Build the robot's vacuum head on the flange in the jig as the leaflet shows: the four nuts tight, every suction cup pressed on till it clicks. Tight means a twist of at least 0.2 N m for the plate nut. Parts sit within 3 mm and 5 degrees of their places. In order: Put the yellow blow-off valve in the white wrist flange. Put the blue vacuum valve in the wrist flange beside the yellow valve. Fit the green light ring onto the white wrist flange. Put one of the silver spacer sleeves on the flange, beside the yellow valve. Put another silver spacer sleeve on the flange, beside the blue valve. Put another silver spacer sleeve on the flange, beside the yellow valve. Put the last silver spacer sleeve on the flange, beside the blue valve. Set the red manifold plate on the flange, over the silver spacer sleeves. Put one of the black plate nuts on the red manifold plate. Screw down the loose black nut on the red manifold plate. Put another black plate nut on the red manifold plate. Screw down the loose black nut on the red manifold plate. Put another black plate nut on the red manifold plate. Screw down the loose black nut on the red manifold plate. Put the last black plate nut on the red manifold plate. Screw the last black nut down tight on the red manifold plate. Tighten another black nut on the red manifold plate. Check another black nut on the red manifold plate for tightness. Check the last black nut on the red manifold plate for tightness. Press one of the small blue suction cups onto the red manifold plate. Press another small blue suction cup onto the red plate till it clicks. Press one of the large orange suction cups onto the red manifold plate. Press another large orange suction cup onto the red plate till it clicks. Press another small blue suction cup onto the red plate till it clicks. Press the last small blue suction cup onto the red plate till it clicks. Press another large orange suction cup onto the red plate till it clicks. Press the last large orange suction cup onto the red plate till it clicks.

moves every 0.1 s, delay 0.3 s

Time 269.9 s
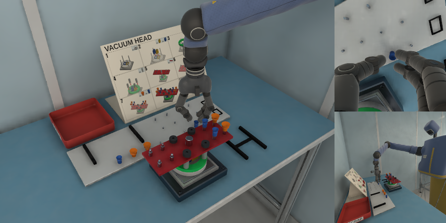C539 R524674460505600501599495510016t500480676i515519678m485518678e615540435

R500508499i500495500m500495500
R499503499500500500500t500504500i500495500m500495500
R499500499t500504500i500495500m500495500
Rt500501500i500499500m500499500
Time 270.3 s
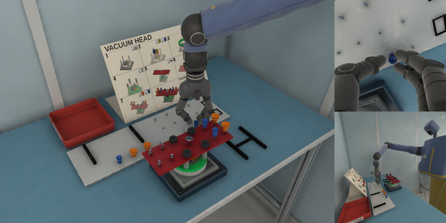C539 R525679460505600501599495511015t500481676i515518678m485518678e614542436

R500499499t500503498i500497498m500497498
Rt500507497i500495497m500494497
Rt500509496i500493497m500493497
Rt500507497i500495498m500495498
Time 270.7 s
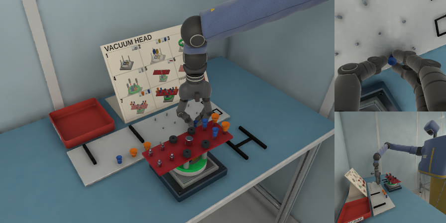C539 R525680460505600500599495511007t500484677i515514679m485514679e614543436

hold
Rt500506498
Rt500505499i500496499
hold
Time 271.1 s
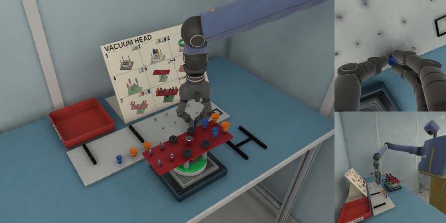C539 R525680460505600500599495511005t500485676i515513677m485513678e614543436

R499493498t500505498m500496499
R499484498
R497472494
R494461487
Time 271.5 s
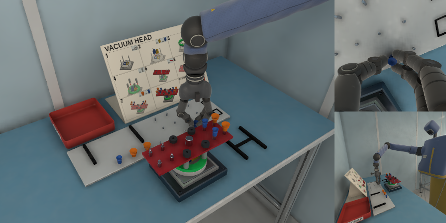C539 R525680460505600500599495511006t500485676i515513678m485513678e614543436

R488457477500499500500e497476493
R482458467500498499500t500506498i500495498m500494498e491475492
R478464459500497499500t500507497i500494497m500493497e486479493
R476470455t500508497i500493497e485484494
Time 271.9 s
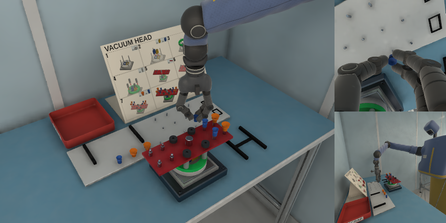C539 R524670458504600501599495511006t500485676i515513678m485514678e616538434

R475474454499498499500e481485494
R474477452499497499500i500494498e478487494
R473480451499497500500e475489494
R473483450499497500500e474491494
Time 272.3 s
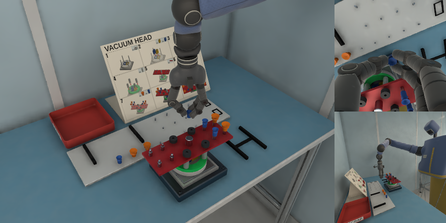C539 R515654442504600502599495514005t500485676i515513677m485513678e611527430

R473487450499497500500e472493494
R475491453
R479496462500498500500
R486501473
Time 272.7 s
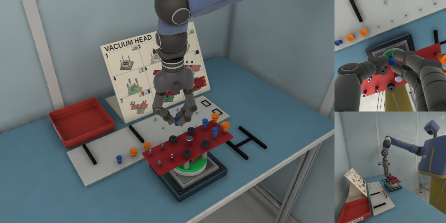C539 R504646421505600501598495518005t500486676i515513677m485513678e601521427

R492503484499499500500
R497502493
R499501497
hold
